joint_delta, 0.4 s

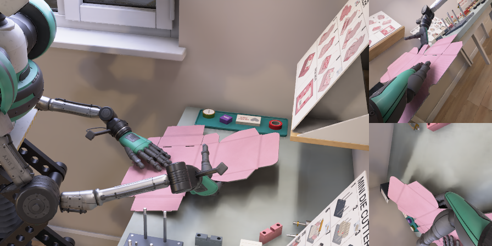R joints 28 12 -16 79 64 -62 94, 586 -25 893, 19 98 3, 40 -5 -91, 96, tips 15 -12 123, 21 106 124, 4 106 126, -13 107 122, -28 105 102. L joints -21 20 -5 114 59 -36 -53, 381 132 753, 31 -25 -92, -69 60 -40, 32, tips 55 -104 74, 27 -144 96, 4 -156 99, -17 -147 95, -40 -123 85. Torso joints 287. Base. Camera 504 -1256 1704, 0 88 -48, 100 1 2

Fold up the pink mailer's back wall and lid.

R484517488539527526332500t500500500i500499501m500499500r500500500l500500500 L509497498493473478524485i500502502m500507507r499502499l500502502
